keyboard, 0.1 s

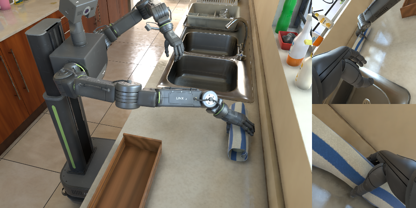R 335 693 690, 31 95 -9, 91 -32 -27, 76, tips 13 -5 105, 18 82 105, 3 86 105, -10 85 102, -24 85 87. L 71 529 1007, 0 100 0, -67 0 75, 41, tips 12 -12 104, 17 -66 105, 4 -66 105, -10 -66 102, -23 -68 92. Base. Camera 723, 0 63 78, 100 0 0

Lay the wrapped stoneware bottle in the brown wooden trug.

R> x26 thumb 0 1 0 middle 0 -3 0 ring 0 -3 0 little 0 -2 1 L> x1
